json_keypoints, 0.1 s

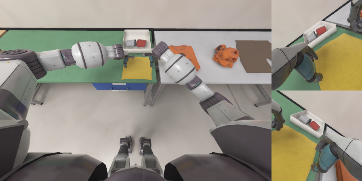R 720 -138 890, 2 0 -100, 100 -5 2, 60, tips 21 18 154, 30 98 155, 5 98 155. L 729 91 866, 1 0 -100, -100 4 -1, 60, tips 21 -18 153, 30 -98 155, 6 -98 154. Base. Head 0 63. Camera 111 0 1514, 45 0 -89, 0 -100 0
{"right": {"points": [717.1, -138.0, 1010.2, 680.2, -136.2, 889.3, 759.6, -140.0, 891.2], "thumb": [21.4, 18.0, 153.5], "index": [29.8, 98.1, 154.7], "middle": [5.5, 97.8, 154.6]}, "left": {"points": [727.3, 91.5, 985.6, 688.6, 92.5, 865.1, 768.6, 89.4, 866.0], "thumb": [21.5, -17.8, 153.4], "index": [29.9, -98.3, 154.5], "middle": [5.7, -98.2, 154.1]}, "base": [0.0, 0.0, 0.000], "head": [0.001, 1.099]}

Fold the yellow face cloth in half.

{"right": {"points": [721.9, -131.4, 986.2, 685.2, -129.5, 865.2, 764.7, -132.5, 867.2], "thumb": [21.6, 17.2, 153.7], "index": [29.8, 97.5, 154.9], "middle": [5.5, 97.9, 154.6]}, "left": {"points": [728.1, 90.5, 968.5, 689.8, 91.3, 848.0, 769.5, 88.6, 849.1], "thumb": [21.7, -17.8, 153.5], "index": [29.9, -98.1, 155.0], "middle": [5.7, -98.0, 154.1]}, "base": [0.1, 0.0, 0.000]}
